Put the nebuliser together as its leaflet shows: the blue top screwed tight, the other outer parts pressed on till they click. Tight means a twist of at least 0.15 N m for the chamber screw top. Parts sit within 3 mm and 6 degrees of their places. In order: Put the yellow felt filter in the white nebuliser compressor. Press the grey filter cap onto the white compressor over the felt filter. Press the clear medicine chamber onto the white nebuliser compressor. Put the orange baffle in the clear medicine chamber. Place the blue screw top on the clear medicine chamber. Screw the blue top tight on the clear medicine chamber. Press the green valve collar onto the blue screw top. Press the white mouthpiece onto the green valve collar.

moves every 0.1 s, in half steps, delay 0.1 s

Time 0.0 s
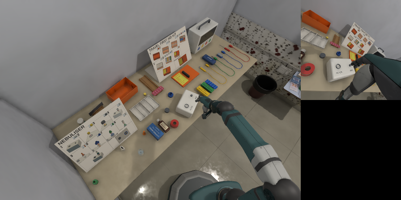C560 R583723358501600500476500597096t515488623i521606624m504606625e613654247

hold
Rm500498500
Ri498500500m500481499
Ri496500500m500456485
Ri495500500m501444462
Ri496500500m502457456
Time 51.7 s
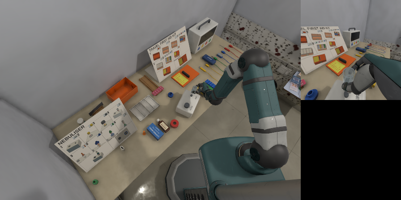C560 R584742407447578532551500586019t515522624i516568625m507545563e602616354

R501500497
R497502495
R496502491497498499500
R495502489
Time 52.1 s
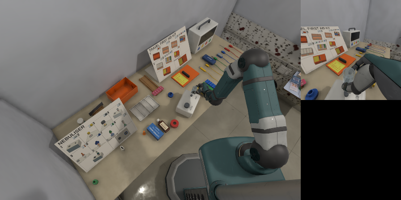C560 R584743406446578531551500586019t515522624i516567625m507545563e602616354

R495502489
R493502490500498500500
R493504490497498499500t501508499
R494506492
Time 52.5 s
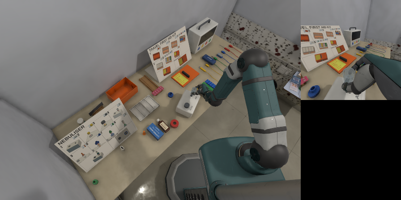C560 R583743404446579530550501587019t515522624i516567625m507545563e601616354

R496508493
R497508495500498500500
R498510496
R497512499t502509498
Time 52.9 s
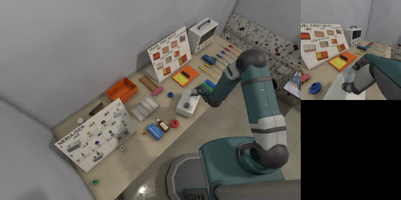C560 R582745403446580528549502587019t515522624i516567625m507545563e600616354

R499512498
R500512500
R500512500
R500512500
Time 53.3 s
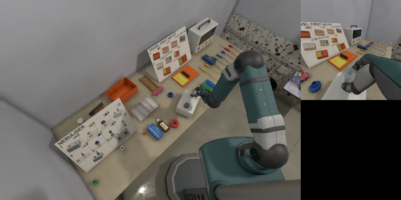C560 R582747402446580528549502587019t516522624i516568625m507545563e600619355

R502512499
R502510499
R500510500
R500512500
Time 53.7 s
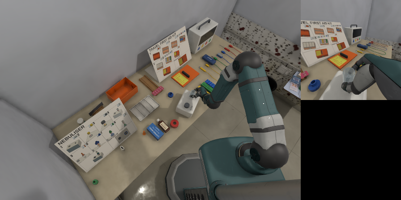C560 R582750402446579528549502587019t516522624i516568625m507545563e599622356

R500514500i500491498
R502512499t500511498i500490498
Rt500513497i501488497
Rt500515497i502487497
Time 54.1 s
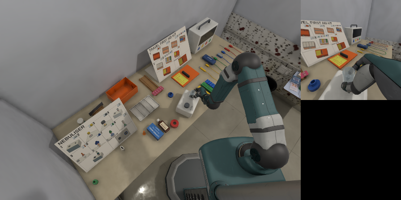C560 R582751403446579529549501587019t517522624i515567625m507545563e599623357

Rt500517496i502485496
Rt500518496i502483495
R500502500
R500496500
hold
R502500499t500516496i501486496
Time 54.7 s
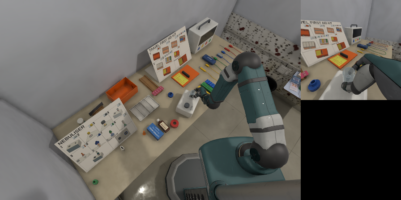C560 R582750403446579528549502587018t516523624i516566625m507545563e599622357

Rt500510498i501491498
Rt500509499i501493499
Rt500511498i501491498
Rt500513497i501488497
Rt500511498i501490498
Rt500504499i501496499
Rt500499500i500501500
Rt500497500i500503500
Rt500495500i500505500
Rt499489500i500514500m500499505
